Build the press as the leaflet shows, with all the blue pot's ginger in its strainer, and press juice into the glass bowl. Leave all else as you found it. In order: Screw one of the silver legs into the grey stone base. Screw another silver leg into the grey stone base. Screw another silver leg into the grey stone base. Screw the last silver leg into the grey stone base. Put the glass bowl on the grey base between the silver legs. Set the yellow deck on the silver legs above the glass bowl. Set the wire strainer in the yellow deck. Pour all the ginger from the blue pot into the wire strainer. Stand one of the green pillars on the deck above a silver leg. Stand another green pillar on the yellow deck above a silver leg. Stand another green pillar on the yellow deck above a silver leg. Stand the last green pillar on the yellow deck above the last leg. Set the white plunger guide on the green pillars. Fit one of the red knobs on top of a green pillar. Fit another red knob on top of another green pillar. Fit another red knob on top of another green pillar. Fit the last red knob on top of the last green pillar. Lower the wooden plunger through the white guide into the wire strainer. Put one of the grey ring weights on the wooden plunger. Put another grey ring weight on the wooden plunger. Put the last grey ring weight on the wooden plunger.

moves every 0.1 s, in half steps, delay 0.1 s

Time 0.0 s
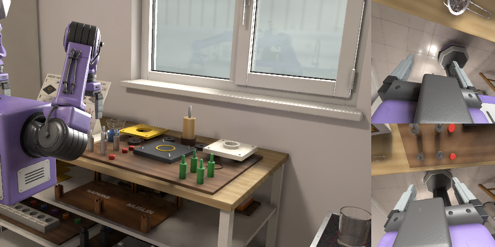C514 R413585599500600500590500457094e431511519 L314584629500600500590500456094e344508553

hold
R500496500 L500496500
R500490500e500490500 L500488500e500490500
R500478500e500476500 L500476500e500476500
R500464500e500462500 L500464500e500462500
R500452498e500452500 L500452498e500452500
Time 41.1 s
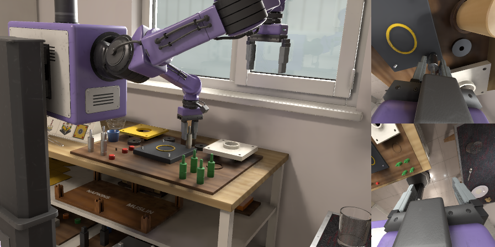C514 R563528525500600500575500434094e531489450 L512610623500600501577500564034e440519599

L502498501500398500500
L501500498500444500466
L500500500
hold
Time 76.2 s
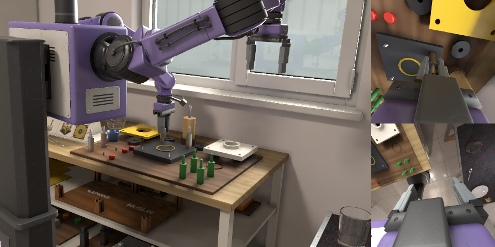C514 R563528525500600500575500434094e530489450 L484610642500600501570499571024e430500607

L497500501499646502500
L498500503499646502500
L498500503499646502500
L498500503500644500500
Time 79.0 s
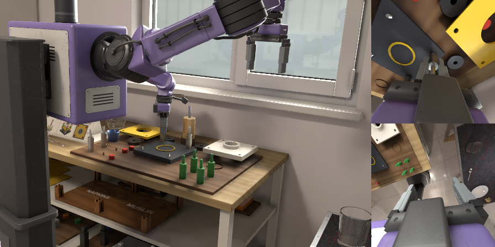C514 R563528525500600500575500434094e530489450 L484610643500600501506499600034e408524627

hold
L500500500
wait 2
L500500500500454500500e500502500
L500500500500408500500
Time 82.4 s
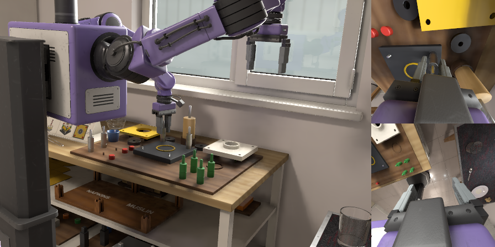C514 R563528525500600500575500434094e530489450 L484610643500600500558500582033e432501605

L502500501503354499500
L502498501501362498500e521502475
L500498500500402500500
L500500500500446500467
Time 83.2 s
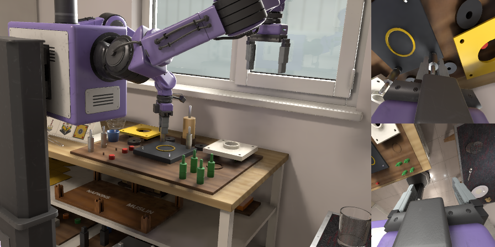C514 R563528525500600500575500434094e530489450 L484610643499600501466499594024e436501600

hold
L500500500500546500500
L498502499500594500500
L498502499500630500500
L498502499500642500500
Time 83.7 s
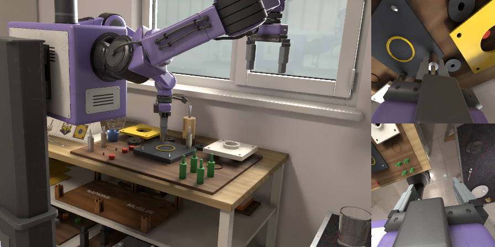C514 R563528525500600500575500434094e530489450 L484610643499600501506499600024e435501602

L498502499500644500500e472498533
L498502499500644500500
L497502501500644500500
L497502501500646500500
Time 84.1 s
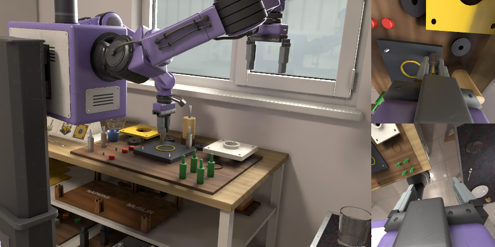C514 R563528525500600500575500434094e530489450 L484610643500600501577499563024e430500608

L497502501499646502500
L499502502499646502500e465516538
L499502502497646501500
L499502502497646501500
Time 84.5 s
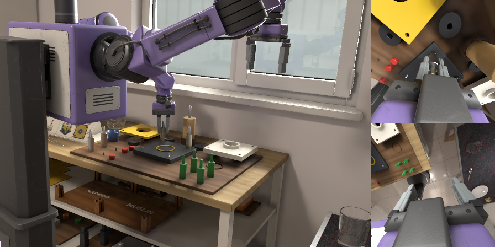C514 R563527525500600500575500434094e530489450 L484610642501600501599500485024e425502613

L499502502497646501500
L499502502497644501500
L499502502497644501500
L501502503497646501500e472530525
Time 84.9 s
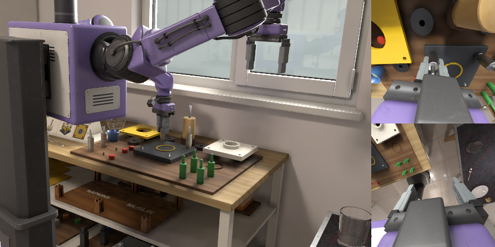C514 R563527525500600500575500434094e530489450 L484610643501600500555500416024e420505618

L501502503499646502500
L501502503499646502500
L501502503499646502500
L501502503499646502500e478532518
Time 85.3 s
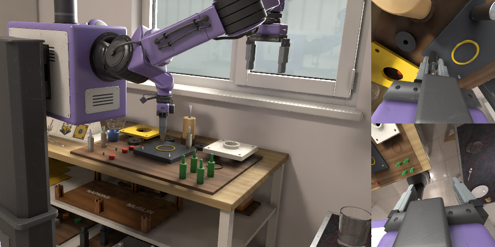C514 R562527525500600500575500434094e530489450 L484610643500600500474500403024e417510621

L502502501499646502500
L502502501497644501500
L502502501497644501500
L502502501499646502500e485530510
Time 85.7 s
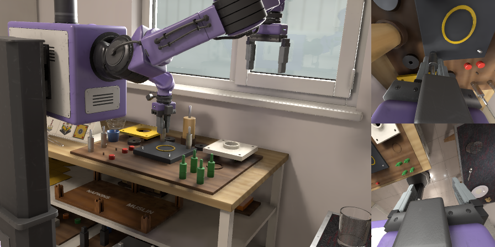C514 R563527525500600500575500434094e530489450 L484610643500600500411500454024e413514624

L503502499499646502500
L501502498499646502500
L501502498499646502500e489528507
L501502498499646502500
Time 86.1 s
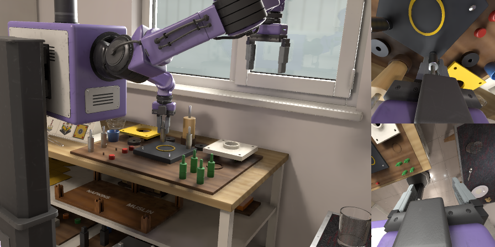C514 R563528525500600500575500434094e530489450 L484610643500600501406500535024e411518625

L501502498499646502500
L499502497499646502500e491524504
L499502497499646502500
L498502499499638502500
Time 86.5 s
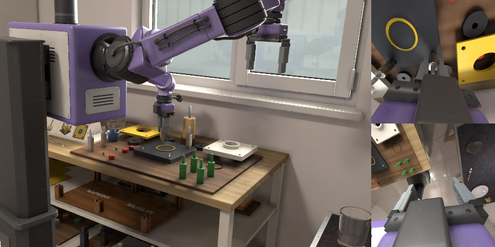C514 R563527525500600500575500434094e530490450 L484610643500600501464499593024e409522626

L498502499501600503500e495520501
L498502499501554503510
hold
hold
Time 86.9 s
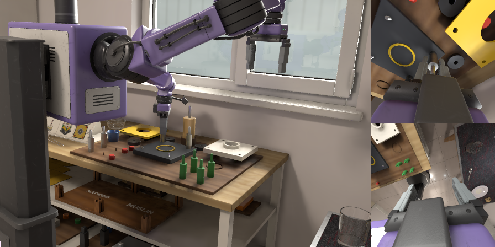C514 R563528525500600500575500434094e530489450 L484610643500600501506499600034e408525627

hold
L500500500500500500500
hold
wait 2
L500498500500452500500
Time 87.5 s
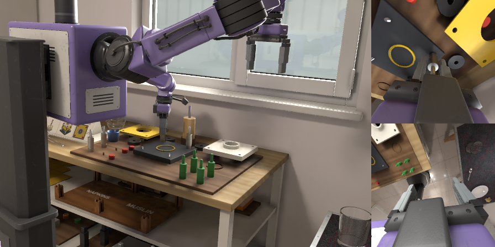C514 R563528525500600500575500434094e530489450 L484610643499600501507499600034e408525627

L500498500500406500500
L500498500500370500500
L500500500500356500500e512478495
L499500502502352501500
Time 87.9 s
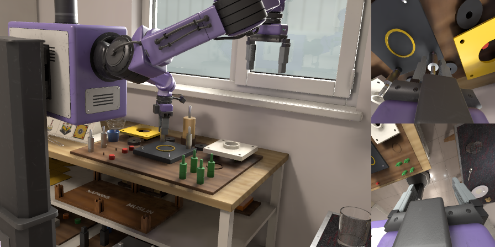C514 R563528525500600500575500434094e530489450 L484610643499600500448499585034e410521626

L499500502502352501500e512484495
L499500502502352501500
L500498500500352500500
L500498500500352500500
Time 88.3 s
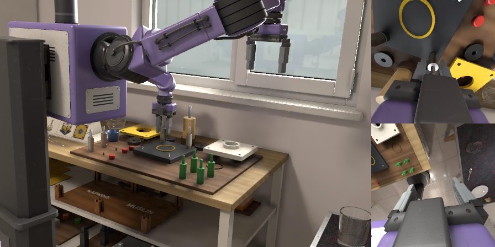C514 R563527525500600500575500434094e530489450 L484610643499600500401499517034e412518625

L500498500500350500500e514476492
L500500500502352501500
L497500501502352501500
L498500499502352501500e516476488
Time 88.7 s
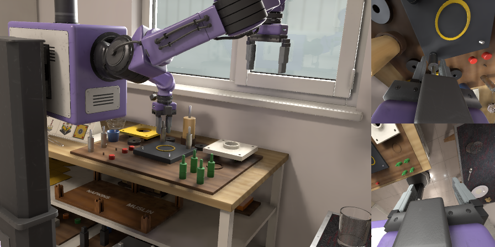C514 R563528525500600500575500434094e530489450 L484610643499600499416499445034e413515624

L498498499500352500500
L500500500500350500500
L500498500500352500500
L500500500500352500500
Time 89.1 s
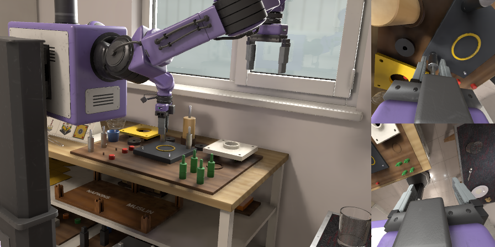C514 R563528525500600500575500434094e530489450 L484610643500600499497499400034e417509621

L500498500500352500500e523476481
L500500500502352501500
L498500499500352500500
L500500500500352500500
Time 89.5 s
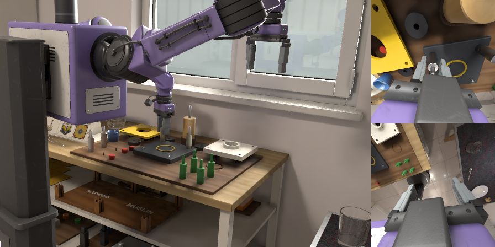C514 R563527525500600500575500434094e530489450 L484610643500600500573500432034e422505617

L500500500500352500500e528480470
L500498500502352501500
L500498500502352501500e528486470
L501498498500352500500
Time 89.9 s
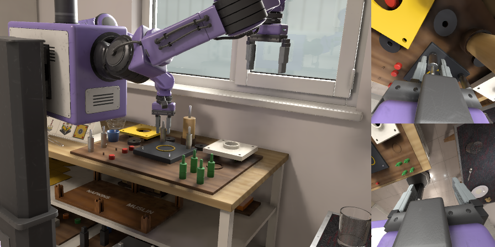C514 R563528525500600500575500434094e530489450 L484610643500600501599500510034e427502612

L500500500500352500500
L500500500500350500500
L502500501502350501500
L502498501502352501500
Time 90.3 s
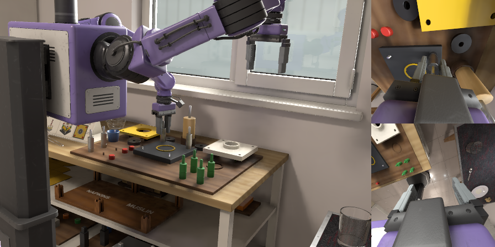C514 R563528525500600500575500434094e530489450 L484610643500600500557500582034e432501606

L502498501502360501500e523500472
L499498502501400498500
L499500502501444498466
hold
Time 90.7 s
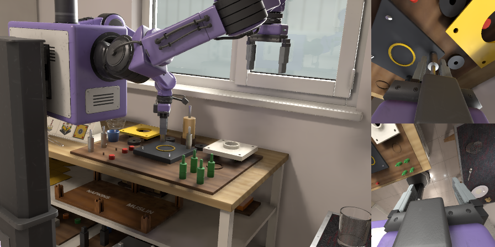C514 R563528525500600500575500434094e530489450 L484610643500600501497499600024e434501603

hold
hold
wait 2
L500500500500548500500
L498502499500596500500
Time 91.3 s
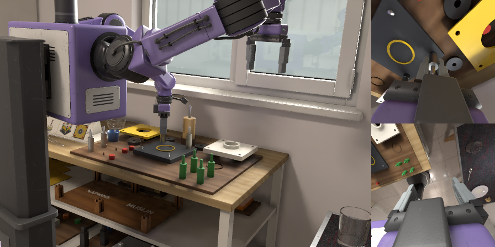C514 R563528525500600500575500434094e530489450 L484610643500600501496499600024e434501603

L498502499500632500500
L498502499500644500500
L498502499500646500500
L498502499500648500500e468508537
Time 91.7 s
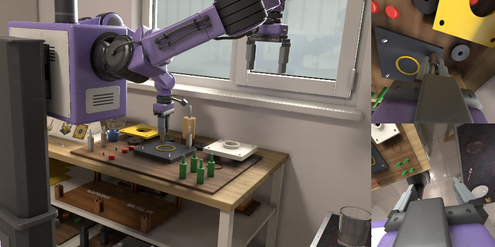C514 R563528525500600500575500434094e530489450 L484610643500600501563499578024e431501607

L497502501500648500500
L497502501500648500500
L499502502499648502500
L499502502499648502500
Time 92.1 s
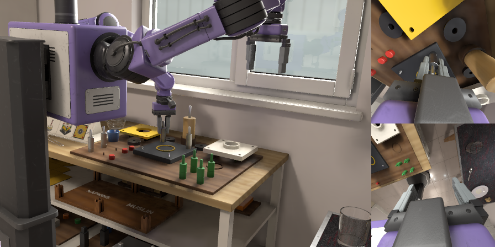C514 R563528525500600500575500434094e530490450 L484610643501600501600499504024e425502613

L499502502499648502500
L499502502498648499500e468524532
L499502502499650502500
L499502502499650502500
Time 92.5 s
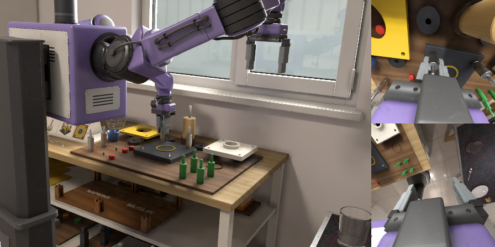C514 R563527525500600500575500434094e530489450 L484610643501600500569500428024e421506618

L499502502499648502500e471534527
L501502503499648502500
L501502503497648501500
L501502503497648501500
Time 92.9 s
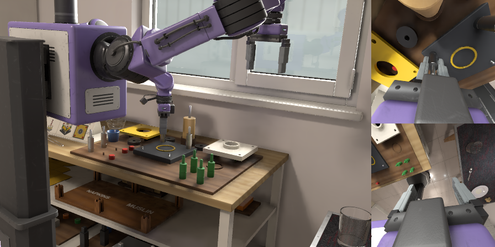C514 R563527525500600500575500434094e530489450 L484610643500600500491500400024e416510622

L502502501497648501500
L502502501497648501500
L502502501497648501500e484532512
L502502501499648502500
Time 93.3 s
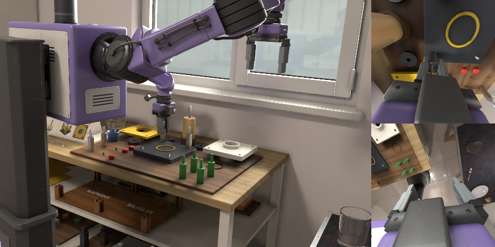C514 R563527525500600500575500434094e530489450 L484610643500600500419500442024e413514624

L502502501499648502500
L500502500499648502500
L501502498499650502500e488528509
L501502498499650502500
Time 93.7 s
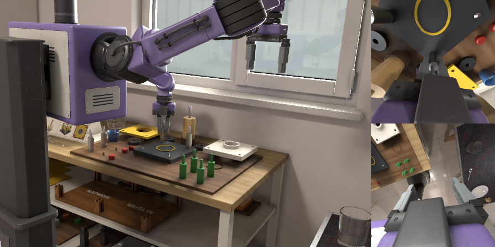C514 R563527525500600500575500434094e530490450 L484610643500600501403500522024e411519625

L501502498499650502500
L501502498499646502500e486528504
L498502499501620503500
L498502499501590503500
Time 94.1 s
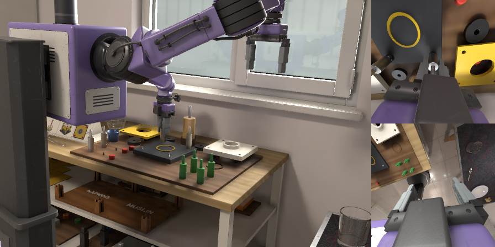C514 R563527525500600500575500434094e530489450 L484610643500600500451500587025e409523626

L498502499502566501500
L498502499500556500500
L500502500500554500500
L500502500499550502500
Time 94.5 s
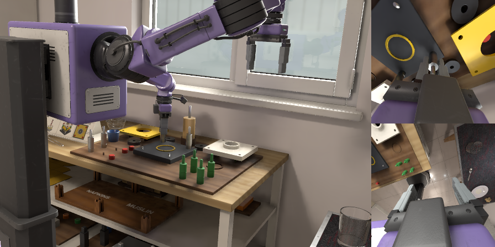C514 R563528525500600500575500434094e530489450 L484610643500600501487499599025e408524627

L500502500500536500500
hold
hold
hold
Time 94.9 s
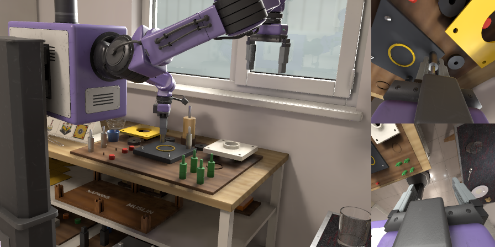C514 R563528525500600500575500434094e530489450 L484610643500600501506499600024e408524627

hold
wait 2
L500502500502502501514
hold
hold
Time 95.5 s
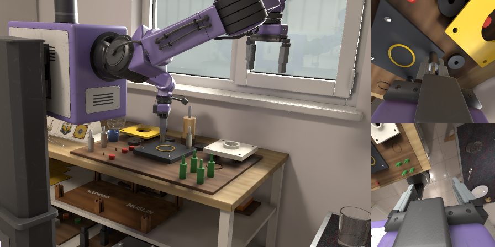C514 R563528525500600500575500434094e530489450 L484611643500600501507499600038e408525627

hold
L500486500
L498466499
L491450500500488500500
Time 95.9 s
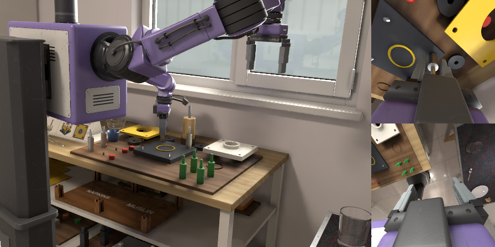C514 R563528525500600500575500434094e530489450 L484610643500600501507499600038e408523627

L479444497500464500500e470466513
L462452494500436500503
L448470491498410499500
L437484489498394499500
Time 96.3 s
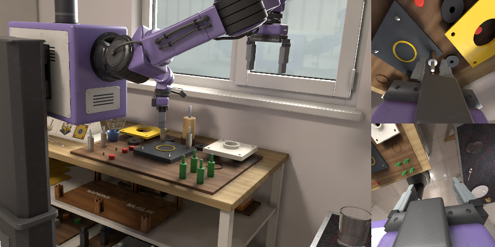C514 R563528525500600500575500434094e530489450 L480601642500600502484498599041e401517629

L433494487499386502500e447462512
L431498488499384502500e447462509
L432498486499382502500e448466507
L431498488500382500500e447464504
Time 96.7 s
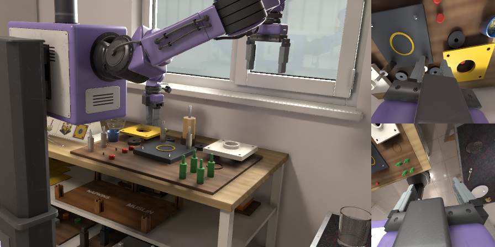C514 R563527525500600500575500434094e530489450 L469600640500600501428499569041e392510631

L431498488500382500500e448466503
L431498488500382500500e452468500
L431498488500382500500
L432498486500382500500
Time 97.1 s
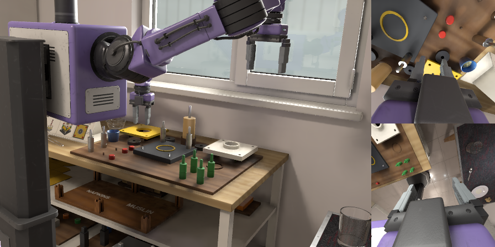C514 R563527525500600500575500434094e530489450 L458600638500600501400500509041e383504631

L432498486499382502500
L432498486499382502500e449470492
L431498488499384502500
L431498488500384500500
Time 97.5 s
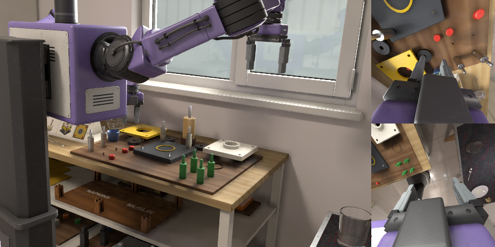C514 R563528525500600500575500434094e530489450 L448600637500600500413500451041e377500630

L431498488500384500500e451472486
L431498488500382500500e452474484
L431498488499382502500e452476484
L433498489499384502500e455476481
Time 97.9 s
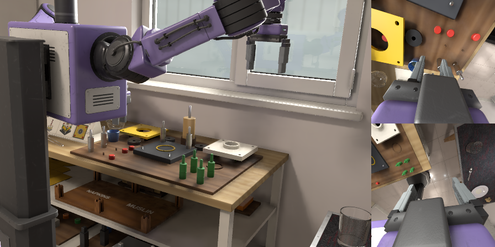C514 R563528525500600500575500434094e530489450 L435599634500600500470500405041e366494627

L435500488499388502500e458476481
L444500489502402501500e464478482
L455500490502420501500
L469498494500446500500
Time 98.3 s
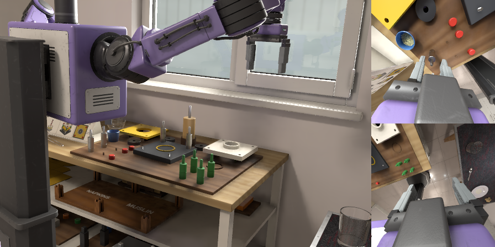C514 R563527525500600500575500434094e530489450 L425599633500600500531500405041e360491624

L483500497499470502500
L492500498
hold
hold
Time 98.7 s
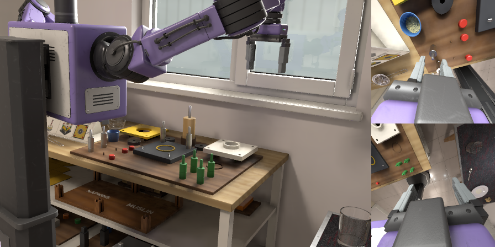C514 R563528525500600500575500434094e530489450 L422599632500600500548500412041e359490623

hold
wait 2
L502518501
L502538501501500498500
L502560501e526530519
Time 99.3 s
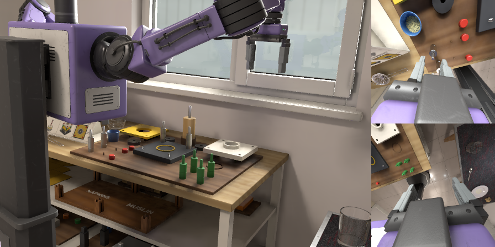C514 R563527525500600500575500434094e530489450 L422601632499600500547500412041e360490624

L502572501
L502570501
L500562500
L500540500
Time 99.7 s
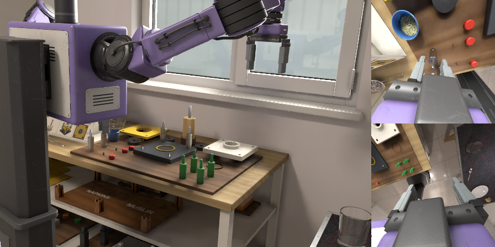C514 R563528525500600500575500434094e530489450 L422612632500600500548500412041e366496628

hold
hold
L500500500500500500460
hold
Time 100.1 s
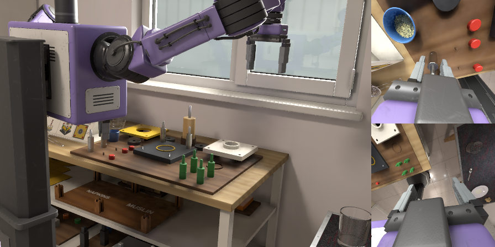C514 R563528525500600500575500434094e530489450 L422616632500600500547500412038e367497628

hold
hold
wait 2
L500480500
L504460498500496500500e478482490
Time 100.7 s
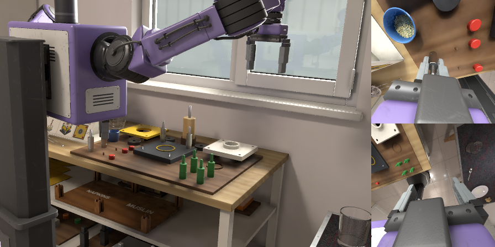C514 R563528525500600500575500434094e530489450 L422615632500600500547500412024e367497628

L526444487500478500500
L551440471500456500500
L582450457500432500500
L604466446500414500500e614454486
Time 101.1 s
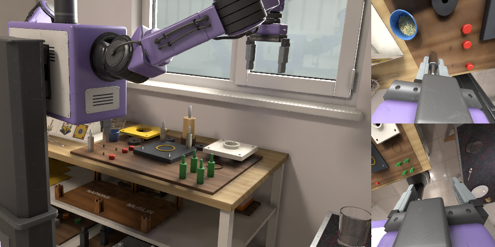C514 R562527525500600500575500434094e530489450 L427607630500600500560500420024e371490626

L618476438500404500500e632462478
L622482436500398500500e635468469
L621482433501398498500e635472457
L620482435499396497500
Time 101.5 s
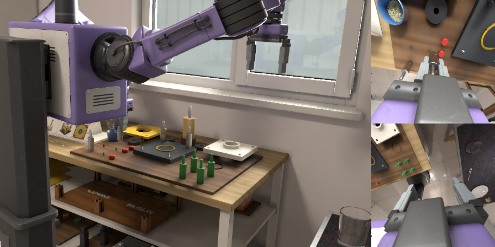C514 R563528525500600500575500434094e530489450 L446603620499600501593501463024e394484622

L621482433499396497500
L623482434499396497500
L624482435500396500500e609494426
L622482436500398500500e600502426
